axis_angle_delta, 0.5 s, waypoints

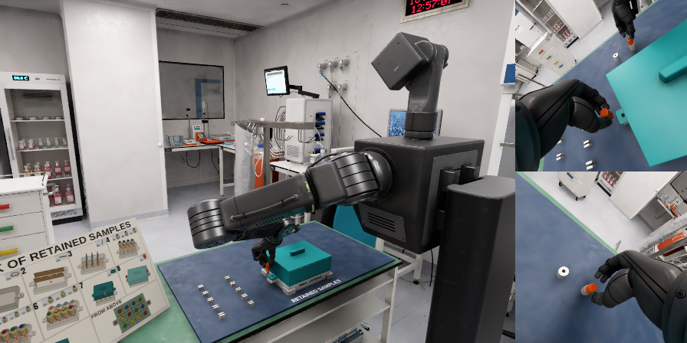R 603 39 964, -11 7 -99, 99 0 -11, 24, tips 12 21 104, 20 58 105, 5 58 105, -9 34 55, -18 33 50. L 412 180 989, -9 -8 -99, -99 -13 10, 10, tips 13 -27 105, 20 -50 106, 6 -49 105, -8 -35 52, -18 -33 47. Base. Camera -328 695 1515, 82 -53 -22, -54 -84 1

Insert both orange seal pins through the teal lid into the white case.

right position: -0.2 0.1 -1.8; rotation: 0.01 -0.96 0.29 0.1; gripper: 0.9; thumb: 0.0 0.8 0.0; index: 0.0 -1.1 0.0; middle: 0.0 -0.9 0.0; ring: 0.0 0.0 0.0; little: 0.0 0.0 0.0
left position: 0.0 -1.9 -1.2; rotation: -0.86 -0.50 -0.04 1.5; gripper: 0.0; thumb: 0.0 -0.5 -0.2; index: -0.1 0.3 -0.1; middle: 0.0 0.2 -0.1; ring: 0.0 0.0 0.0; little: 0.0 0.0 0.0
base: 0.0 0.0 0.0
